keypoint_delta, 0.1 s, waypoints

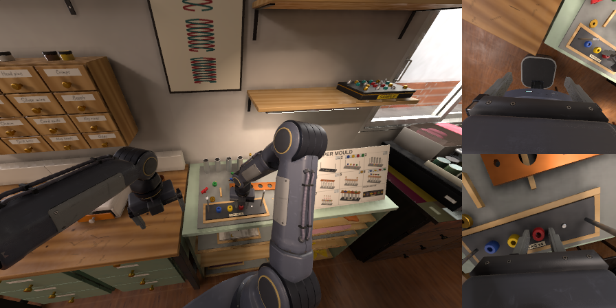R 52 693 441, 1 100 5, 100 -1 -9, 38. L -214 462 259, 0 100 0, 88 0 48, 110. Base. Camera 738, 0 63 77, 100 0 0

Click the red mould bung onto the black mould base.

R501502525495497452495498452 L499501501 B500500500
